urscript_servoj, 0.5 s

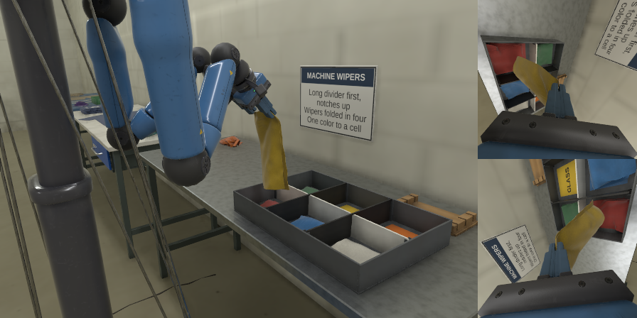R joints -38 1 137 -21 -98 -64, 456 -23 345, 68 9 -73, -73 1 -68, 3. L joints -22 -6 143 -3 -93 -74, 454 78 344, 67 -21 -72, 73 0 68, 2. Torso joints 815. Base. Camera -148 -852 512, 49 82 -29, 85 -52 -5
servoj([-0.6626, 0.0137, 2.3886, -0.3620, -1.7084, -1.1173]) # right
rq_move(248) # right
servoj([-0.3795, -0.1011, 2.4983, -0.0535, -1.6240, -1.2992]) # left
rq_move(250) # left
set_torso([0.815])
set_base([0.000, 0.000, 0.0000])

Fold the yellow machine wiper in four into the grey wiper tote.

servoj([-0.6726, 0.0162, 2.3880, -0.3704, -1.7130, -1.1133]) # right
rq_move(255) # right
servoj([-0.3717, -0.1063, 2.5045, -0.0463, -1.6237, -1.3031]) # left
rq_move(255) # left
set_base([0.035, -0.116, -0.0015])
